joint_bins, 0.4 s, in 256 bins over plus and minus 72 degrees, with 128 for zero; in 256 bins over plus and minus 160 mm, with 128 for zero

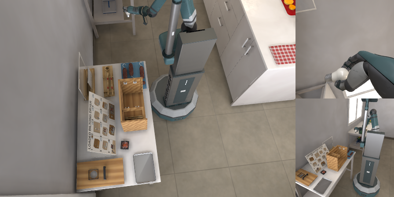R joints -52 14 143 -51 -35, 379 396 1132, 67 29 -69, 11 87 47, 37, tips 16 19 124, 21 71 125, 5 71 125. Torso joints 736. Base. Camera -941 522 2426, 39 -9 -92, -20 -98 1

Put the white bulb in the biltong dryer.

128 128 128 128 128 58 128 128 128 128 128 128 128 128 128 128 128 128 141
